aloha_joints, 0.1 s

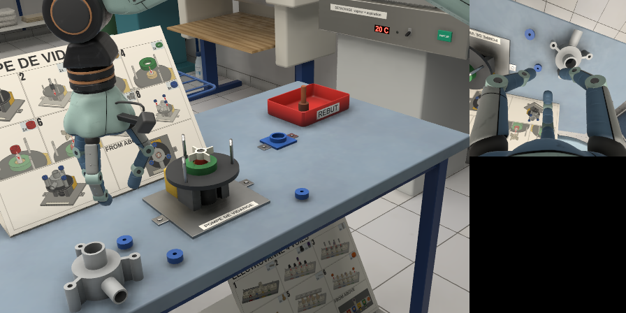R joints -49 46 60 -6 69 -25, 411 480 141, -1 0 -100, 25 97 0, 44, tips 0 -30 146, 26 15 146, -26 15 147. Torso joints 274. Base. Camera -247 751 514, 72 -54 -44, -62 -78 -5
[-0.854, 0.803, 1.052, -0.110, 1.203, -0.432, 0.31, 0.000, -0.030, 0.146, 0.026, 0.015, 0.146, -0.026, 0.015, 0.147, 0.274, 0.000, 0.000, 0.000]

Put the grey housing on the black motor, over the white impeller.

[-0.906, 0.899, 0.928, -0.111, 1.235, -0.248, 0.31, 0.000, -0.030, 0.146, 0.026, 0.015, 0.146, -0.026, 0.015, 0.147, 0.274, 0.000, 0.000, 0.000]
